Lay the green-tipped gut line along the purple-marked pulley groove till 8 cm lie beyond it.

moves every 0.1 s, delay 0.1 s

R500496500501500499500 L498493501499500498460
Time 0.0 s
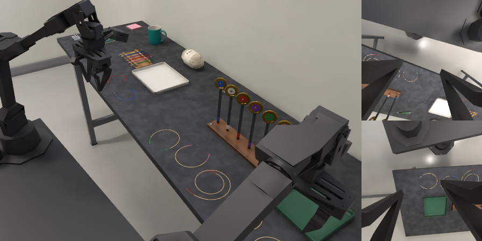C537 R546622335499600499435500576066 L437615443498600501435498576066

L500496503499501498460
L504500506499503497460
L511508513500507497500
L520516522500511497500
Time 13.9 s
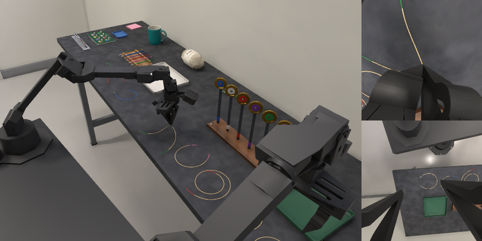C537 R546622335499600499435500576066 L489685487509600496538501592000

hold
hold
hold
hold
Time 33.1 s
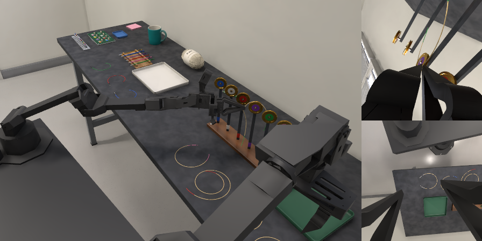C537 R546622335499600499435500576066 L549642453599500487513531594017

hold
L496473502500499496500
L494474504500499500500
L488473506500499505500
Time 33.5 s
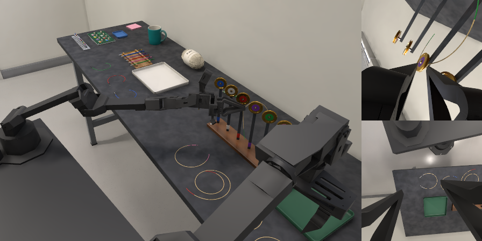C537 R546622335499600499435500576066 L549642453599500487512531594017

L478459507502499508500
L467446508505500509500
L455439508510501509500
L445439507515503508500
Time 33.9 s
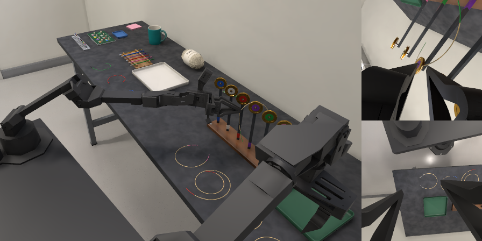C537 R546622335499600499435500576066 L544642454598515487508530595017

L439441505518505507500
L439445503518506506500
L445450502515506504500
L454456501512505502500
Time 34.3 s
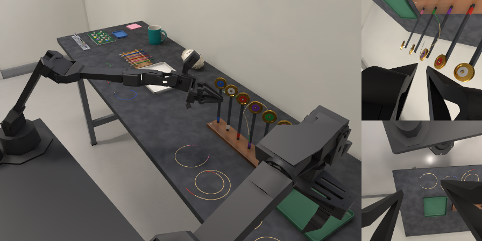C537 R546622335499600499435500576066 L527632454594530486510513599017

L465462500509504500500
L475467499
L484471499503502497500
L489474498
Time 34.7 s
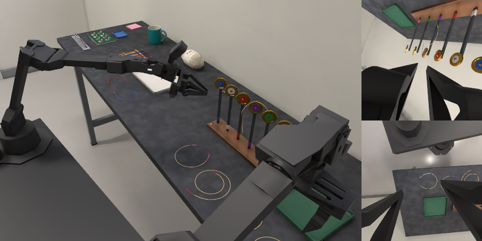C537 R546622335499600499435500576066 L518628455592536485514505599017

hold
hold
L494473498500500495500
hold
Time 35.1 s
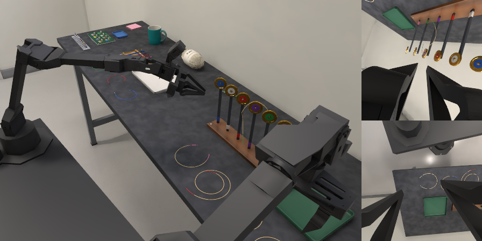C537 R546622335499600499435500576066 L517628455592537485514504599017

L494473498
hold
hold
hold
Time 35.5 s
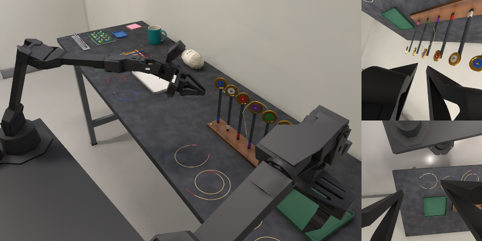C537 R546622335499600499435500576066 L517628455592537486514503599017

hold
hold
hold
hold
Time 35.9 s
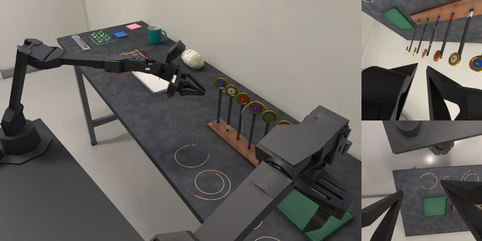C537 R546622335499600499435500576066 L517628455592537486514503599017

hold
hold
hold
hold
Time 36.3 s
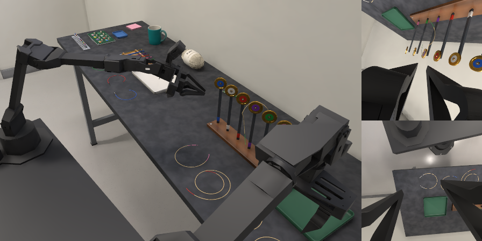C537 R546622335499600499435500576066 L517628455592537486514503599017

hold
hold
hold
hold
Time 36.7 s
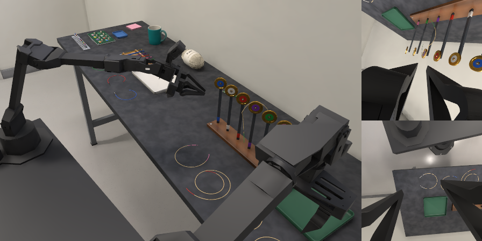C537 R546622335499600499435500576066 L517628455592537486514503599017

hold
hold
hold
hold
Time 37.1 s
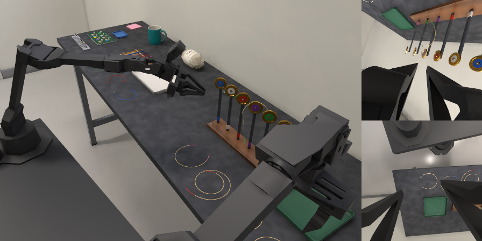C537 R546622335499600499435500576066 L517628455592537486514503599017

hold
hold
hold
hold
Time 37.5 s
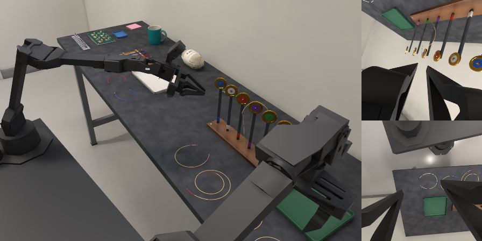C537 R546622335499600499435500576066 L517628455592537486514503599017

done
